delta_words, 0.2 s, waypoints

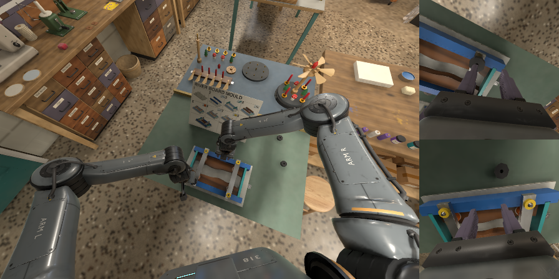R 81 780 227, 0 100 0, 96 0 -28, 50. L -115 751 93, 0 100 0, -100 0 10, 48. Base. Head -12 67. Camera 1707, 0 92 39, 100 0 0

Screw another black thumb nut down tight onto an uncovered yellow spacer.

R right 27 down 5 away 22 ccw 9 L right 25 up 1 near 4 cw 2 B500500500
